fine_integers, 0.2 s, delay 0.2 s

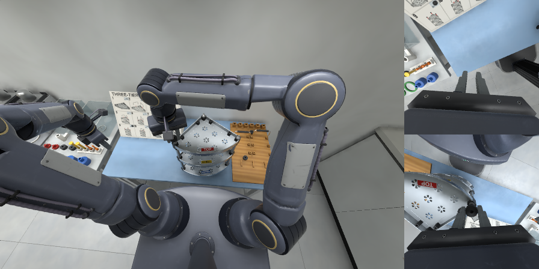R 301 137 354, 0 0 -100, -42 91 0, 27. L 309 476 231, 0 0 -100, -50 -86 0, 20. Base. Camera 42 8 784, 55 4 -84, 8 -100 0
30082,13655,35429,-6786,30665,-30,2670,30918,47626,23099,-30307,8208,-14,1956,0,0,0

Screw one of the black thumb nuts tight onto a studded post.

30116,13682,34946,-6796,30662,-24,0,30922,47620,23102,-30302,8238,-22,1956,-1,-8,-1
